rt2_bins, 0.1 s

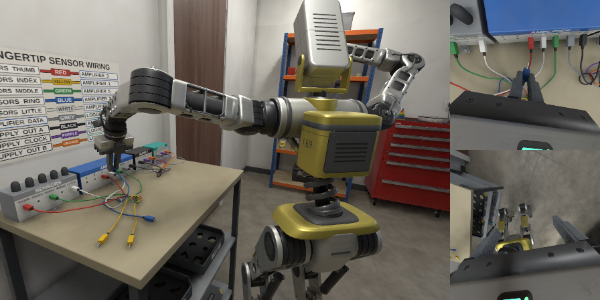R 290 -180 352, 0 0 -100, 0 -100 0, 110. L 215 656 104, 23 19 -95, 64 -77 0, 12. Base. Camera -596 425 388, 94 -20 -27, -20 -98 4

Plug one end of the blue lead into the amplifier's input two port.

0 128 128 128 128 128 128 0 130 132 119 128 128 142 254 128 128 128
